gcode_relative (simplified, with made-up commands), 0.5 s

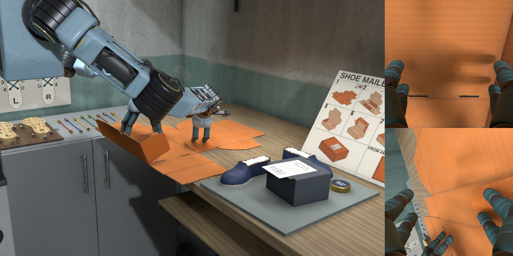R 577 -42 933, 32 71 -63, -27 -57 -78, 89, tips 19 -53 131, 19 52 131, -19 49 131, -19 -53 131. L 414 65 904, 0 0 -100, -100 -3 0, 112, tips 19 66 131, 19 -66 131, -19 -66 131, -19 66 131. Base. Camera -213 -1201 1376, 53 79 -31, 84 -55 1

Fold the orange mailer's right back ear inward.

T1 G91 G1 X-2.1 Y-4.9 Z22.0 A0.0 B0.0 C0.0 S111.7
T1 M100 (thumb) 0.0 -12.2 0.0
T1 M100 (index) 0.0 17.8 -2.5
T1 M100 (middle) 0.0 21.6 -6.4
T1 M100 (ring) 0.0 -13.1 -0.1
T2 G91 G1 X0.0 Y41.3 Z5.8 A-1.3 B-1.8 C-9.5 S108.3
T2 M100 (thumb) 0.0 -0.8 -0.1
T2 M100 (index) 0.0 3.0 0.1
T2 M100 (middle) 0.0 2.9 0.2
T2 M100 (ring) 0.0 -2.1 -0.4
